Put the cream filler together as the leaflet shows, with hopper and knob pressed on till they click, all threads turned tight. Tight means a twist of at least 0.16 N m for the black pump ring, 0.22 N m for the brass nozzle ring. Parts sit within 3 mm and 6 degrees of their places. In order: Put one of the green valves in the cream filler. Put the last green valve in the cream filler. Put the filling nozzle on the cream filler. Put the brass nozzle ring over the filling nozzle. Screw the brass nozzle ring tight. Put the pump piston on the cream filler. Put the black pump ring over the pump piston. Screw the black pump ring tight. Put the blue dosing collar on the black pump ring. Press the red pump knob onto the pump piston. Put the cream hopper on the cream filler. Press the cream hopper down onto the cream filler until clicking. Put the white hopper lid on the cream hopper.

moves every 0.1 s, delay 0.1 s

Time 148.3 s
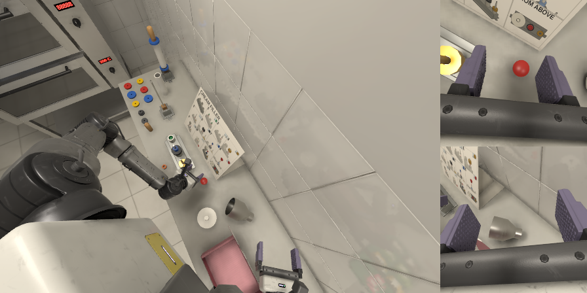C569 R544656228516535592599500483094e471638136 L473716299545571554577500436062e398631313 E545569

L517542493
L508541497
L502533499
L500521500
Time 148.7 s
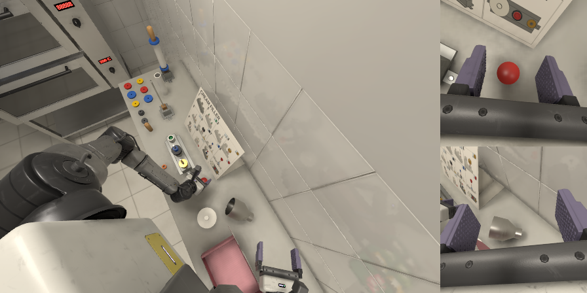C569 R544656228516535592599500483094e471638136 L480733297547571553575500434062e409642306 E545569

L499509500
hold
hold
L499508500499501500494e506502500
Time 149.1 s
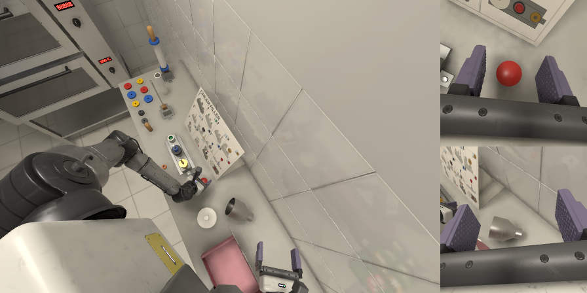C569 R544656228516535592599500483094e471638136 L479736297547571553575500434062e411644303 E545569

L499517500
L501523500500500500500
L500524499
L500520499
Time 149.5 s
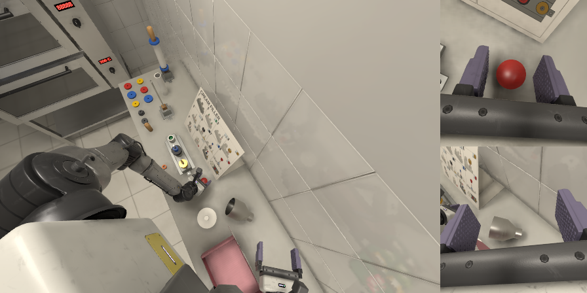C569 R544656228516535592599500483094e471638136 L479742297547571552575500433056e414647301 E545569

L499514500
L500507500
hold
hold
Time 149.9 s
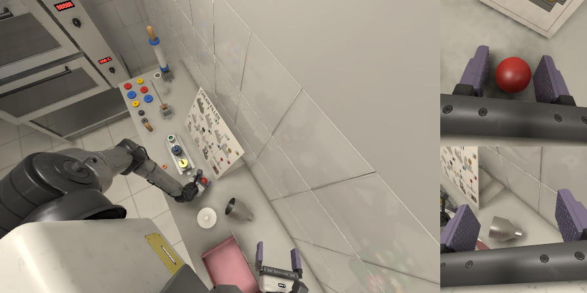C569 R544656228516535592599500483094e471638136 L479749296547571553575500433056e417649297 E545569

L500500500500500500460
L500500500500500500460
L500500500500500500460
hold
L500500500500500500460
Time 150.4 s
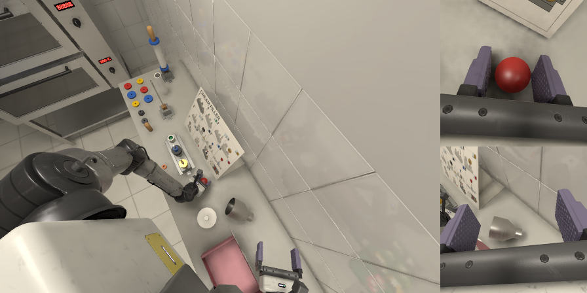C569 R544656228516535592599500483094e471638136 L479749296547571552575500433046e417649297 E545569

L500500500500500500460
L500500500500500500490
L500500500500500500490
L500500500500500500490
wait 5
L500487500
L500472500
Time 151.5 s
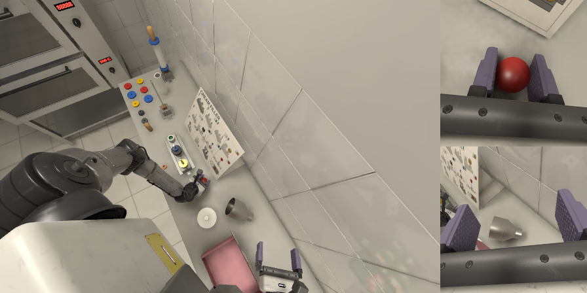C569 R544656228516535592599500483094e471638136 L479749296547571553575500433038e417649297 E545569

L499459502
L498451503
L494448507e477474526
L489450512e477471526
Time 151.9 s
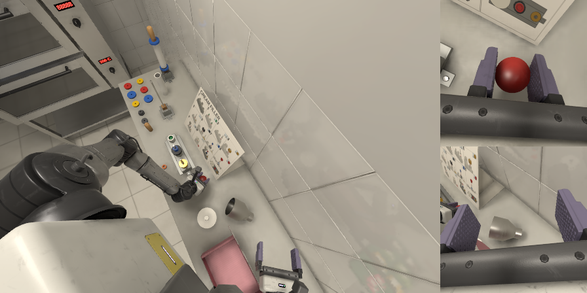C569 R544656228516535592599500483094e471638136 L479733297547571552575500434038e409643305 E545569

L482454520501495500500e475470523
L476460526500490500500
L471467531500488500500
L468472535501488500500
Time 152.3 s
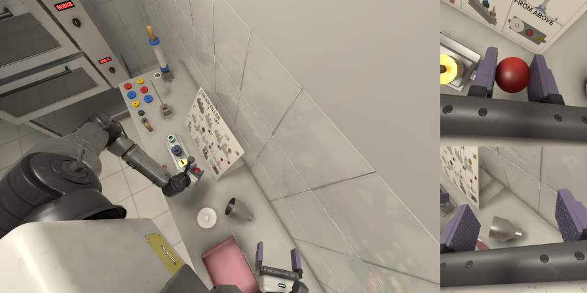C569 R544656228516535592599500483094e471638136 L472714304543572555579500439038e399630315 E545569

L465476536501489500500
L465478536500489499500
L465479537500489499500
L465480536500489500500
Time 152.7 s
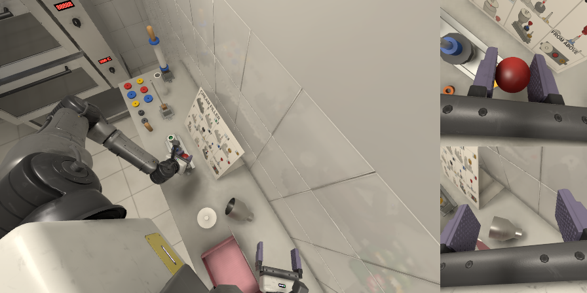C569 R544656228516535592599500483094e471638136 L459704317534571561587500451038e388616320 E545569

L466487535500489500500
L470497531500490500500
L481509520500493500500
L492516508
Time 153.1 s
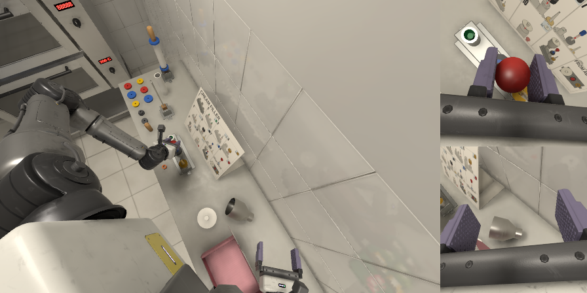C569 R544656228516535592599500483094e471638136 L444698333524571566594499467038e382604322 E545569

L499513500
hold
hold
hold
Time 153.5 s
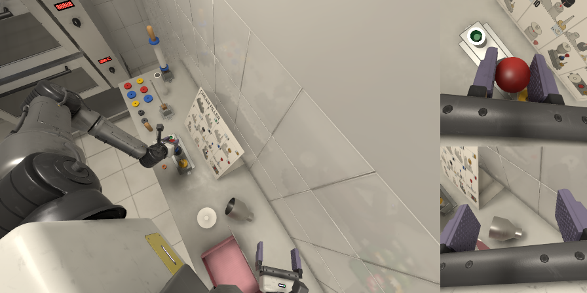C569 R544656228516535592599500483094e471638136 L442702335522571567595499469038e382606322 E545569

L500501500
L500503500
L500504500
L500504500
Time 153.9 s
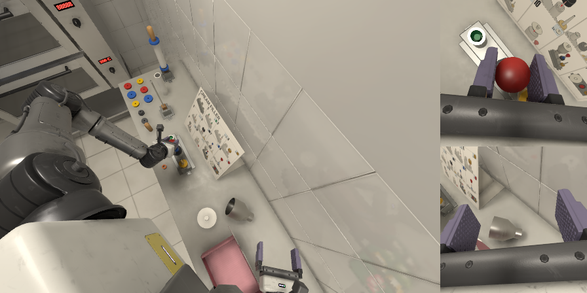C569 R544656228516535592599500483094e471638136 L442703335522571567595500469038e383606322 E545569

L500504500
L500504500
L500503500
hold
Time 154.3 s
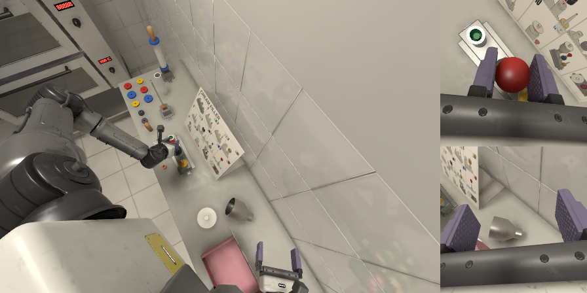C569 R544656228516535592599500483094e471638136 L441704335522571567595500469038e383608321 E545569

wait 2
L500502500
L500505500
L500507500
L500507500e505504501
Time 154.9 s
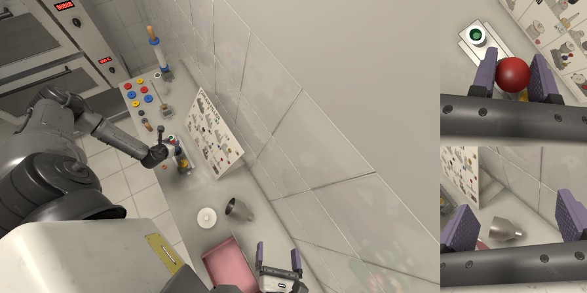C569 R544656228516535592599500483094e471638136 L441706335522571567595500469038e383609321 E545569

L500507500
L500510500
L499510498500500501500
hold
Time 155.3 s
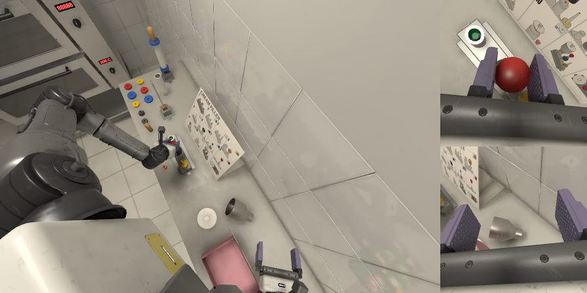C569 R544656228516535592599500483094e471638136 L442707335522571567595499469038e385610321 E545569

hold
hold
L500505500
L500502500499500500510
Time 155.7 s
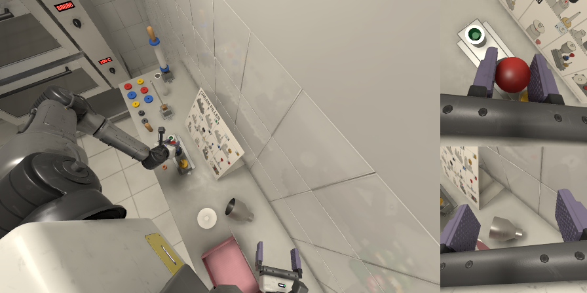C569 R544656228516534593599500483094e471638136 L442707335522571567595500469038e385610321 E545569

L500501500499500500508
hold
hold
L499497500500500500508
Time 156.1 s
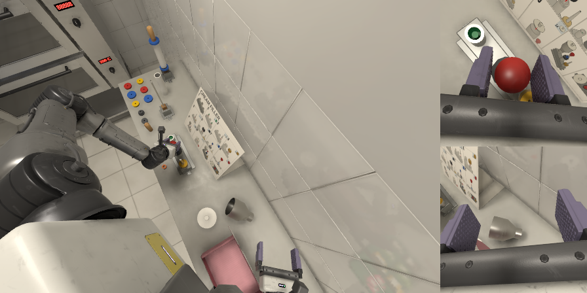C569 R544656228516535592599500483094e471638136 L442707335522571567595500469048e385609321 E545569

L499486500
L500475500
L505470496498497501500
L510473491495494501484
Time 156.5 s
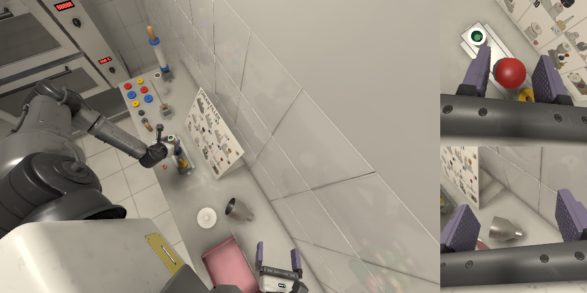C569 R544656228516535592599500483094e471638136 L442700335521571567595500470055e383606322 E545569

L516486486491490501500
L518501482489487501500
L521511479488486502500
L521515479488486502500
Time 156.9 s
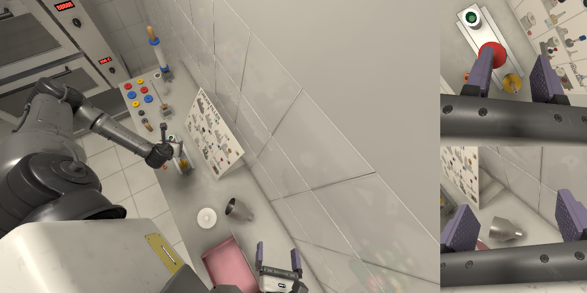C569 R544656228516535592599500483094e471638136 L448696328510580559599498485042e384605324 E545569

L521516479488486502500
L521517478488486501500
L522517478488486499500
L521516479488486498500
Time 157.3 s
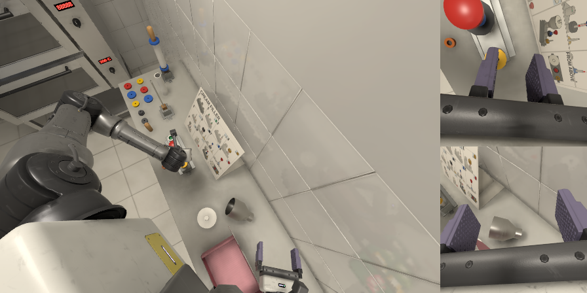C569 R544656228516535592599500483094e471638136 L457703319498589545600500506036e392616322 E545569

L522515479488486498500
L522516479488486498500
L522516478488486497500e519518494
L522516478488486497500
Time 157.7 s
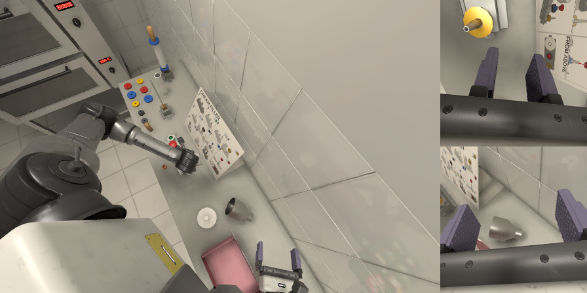C569 R544656228516535592599500483094e471638136 L467710310493596528596499526036e400625320 E545569

L523515479489486496500
L523515479489486495500
L522515478490486494500
L523515479490486494500
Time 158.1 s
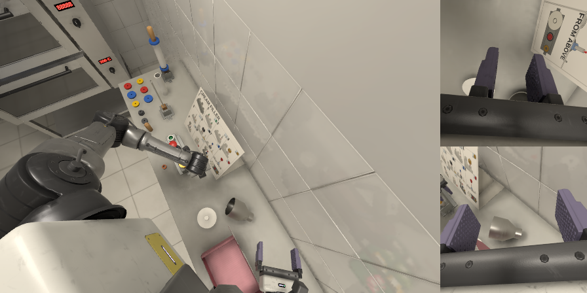C569 R544656228516535592599500483094e471638136 L476716301496599510589499546036e407633316 E545569

L524515478490486493500
L524515479490486493500
L523515478490486493500
L524514480490487492500
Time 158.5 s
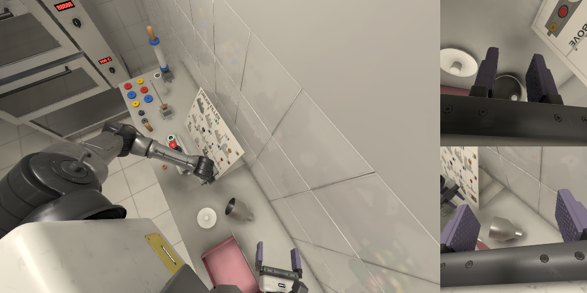C569 R544656228516535592599500483094e471638136 L485722293503600497579499562036e412640310 E545569

L525514480491487491500
L525515480493486491500
L525515479493486490500
L524514479493486490500
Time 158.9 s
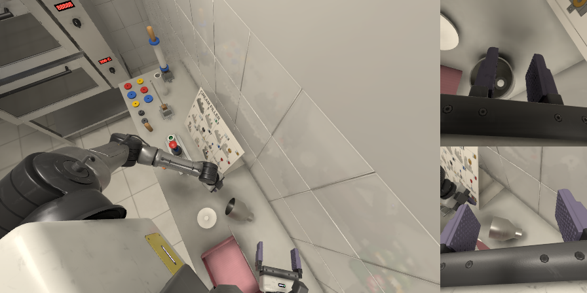C569 R544656228516535592599500483094e471638136 L497729283519597486563499578036e416646303 E545569

L524514481493486490500
L523515481494487491500
L517515486495491493500
L509513493497495496500
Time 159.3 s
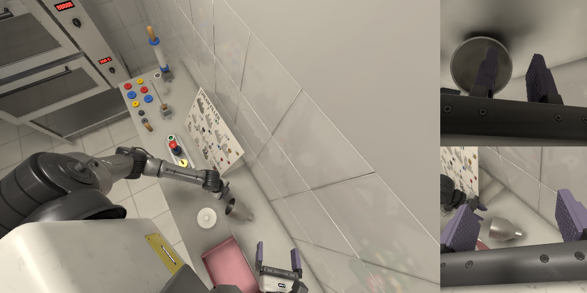C569 R544656228516535592599500483094e471638136 L507735275535592482546500589036e419652293 E545569

L503507499499497498500
hold
hold
L500500501
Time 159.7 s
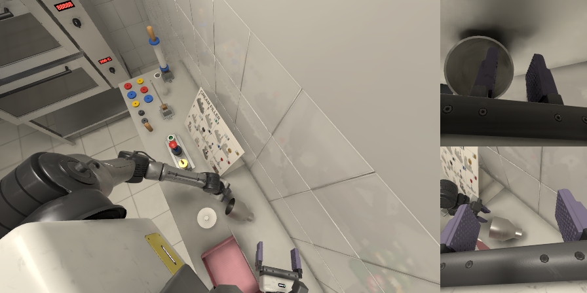C569 R544656228516535592599500483094e471638136 L508738274539590482543500590036e421654290 E545569

L501501500500500500488
L507503497
L514505494
L519506492
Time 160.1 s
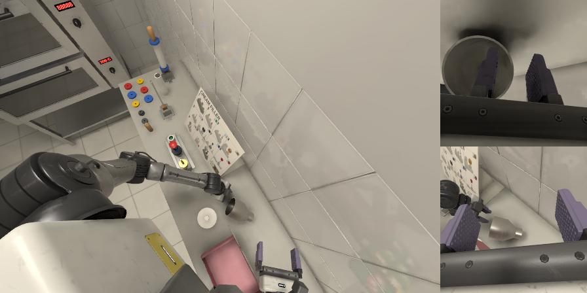C569 R544656228516535592599500483094e471638136 L510739274539590482543500590034e422654289 E545569

L520506491
L517506492
L512504494
L505502497
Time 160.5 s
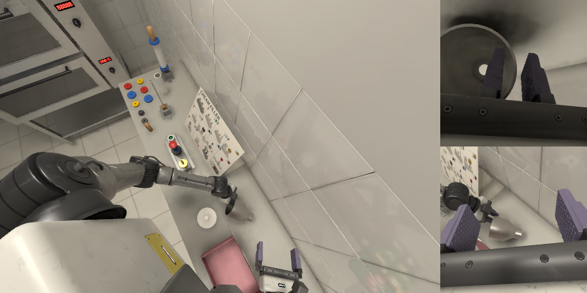C569 R544656228516535592599500483094e471638136 L518741270539590482543500590024e430656286 E545569

hold
hold
L500500500500500500476
hold
hold
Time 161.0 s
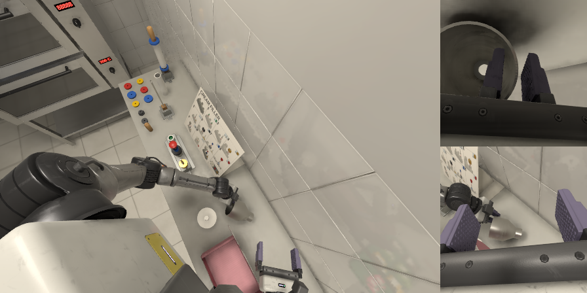C569 R544656228516535592599500483094e471638136 L519742270539590482543500590024e432657285 E545569

hold
hold
hold
L500500500
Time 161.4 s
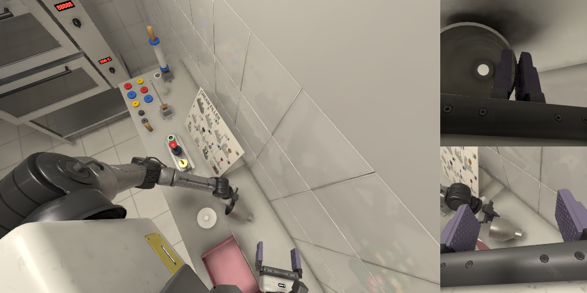C569 R544656228516535592599500483094e471638136 L519742270539590482543500590009e432657285 E545569

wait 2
L500486500
L500471500
L500458501
L498451502
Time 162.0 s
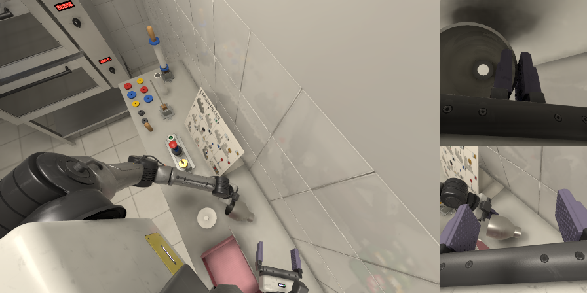C569 R544656228516535592599500483094e471638136 L518734270538591482543500590009e429656286 E545569

L495447505500500500500
L491449509500502501500
L487458513503507504500
L483467517505512507500
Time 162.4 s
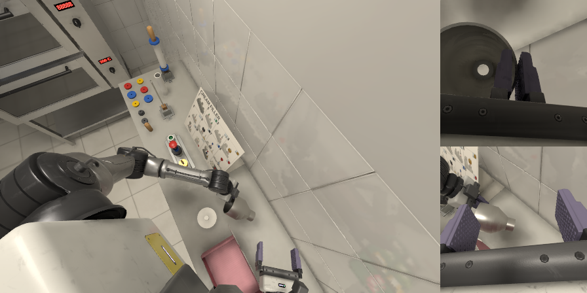C569 R544656228516535592599500483094e471638136 L516712272537591482545500589008e421652293 E545569

L479475519506514509500
L476480523507515510500
L474484525507515510500
L474485526507515509500
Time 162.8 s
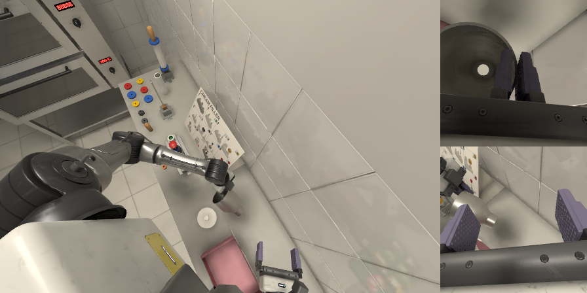C569 R544656228516535592599500483094e471638136 L506702281521597486563498578008e418645305 E545569

L473485526507515509500
L473484527508515508500
L473484527509514507500
L473484527509514507500
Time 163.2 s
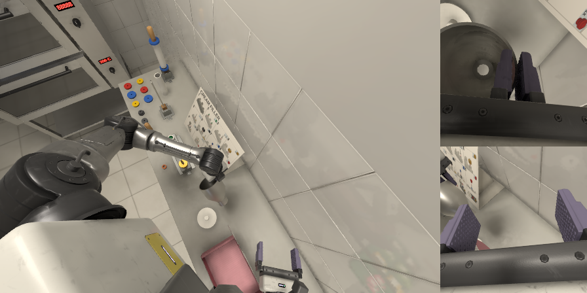C569 R544656228516535592599500483094e471638136 L496696291508599493577499564008e415637315 E545569

L474484527510515507500
L474484528510515506500
L474484528510515506500
L474483527510514506500
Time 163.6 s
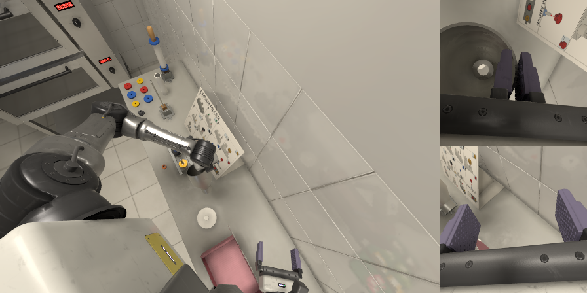C569 R544656228516535592599500483094e471638136 L483689304497600509590498544009e409628322 E545569

L475483527510514504500
L474483528511515503500
L474483528512515503500
L475483527512515502500
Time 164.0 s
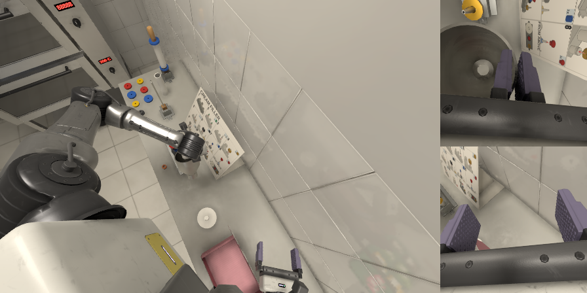C569 R544656228516535592599500483094e471638136 L472682315495597526597499523009e401617327 E545569

L476483527511514501500
L475482527511514502500
L476482527511515502500
L476483527512515501500
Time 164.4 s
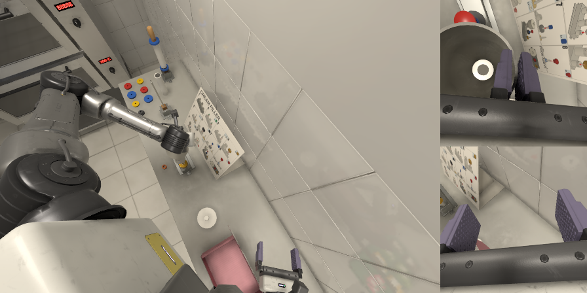C569 R544656228516535592599500483094e471638136 L462674327500591542600499501009e390604329 E545569

L476483527512514499500
L476482527511514498500
L477483525511515497500
L479486524511515497500
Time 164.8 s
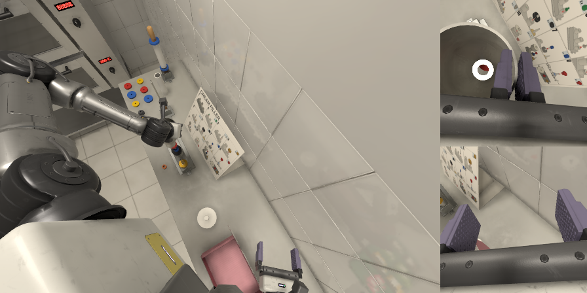C569 R544656228516535592599500483094e471638136 L452667338513582556598499480009e380587327 E545569

L482493521511515497500
L484500519511514497500
L485516516508510498500
L486532515505506499500
